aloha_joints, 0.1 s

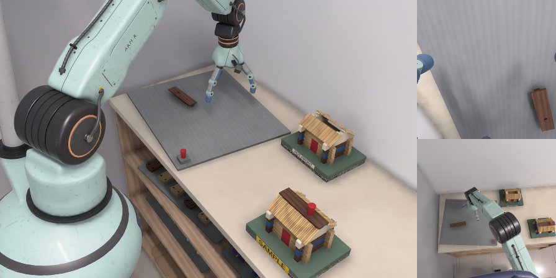R joints -25 48 76 -4 48 -105, 556 257 105, 5 1 -100, -67 74 -3, 142, tips 0 -76 147, 78 45 142, -79 45 143. Torso joints 306. Base. Camera -150 -672 828, 44 65 -63, 83 -56 0
[-0.430, 0.846, 1.325, -0.073, 0.838, -1.832, 1.00, 0.000, -0.076, 0.147, 0.078, 0.045, 0.142, -0.079, 0.045, 0.143, 0.306, 0.000, 0.000, 0.000]

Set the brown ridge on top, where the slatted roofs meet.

[-0.465, 0.851, 1.327, -0.083, 0.822, -1.957, 1.00, 0.000, -0.076, 0.146, 0.078, 0.045, 0.142, -0.078, 0.045, 0.142, 0.306, 0.000, 0.000, 0.000]
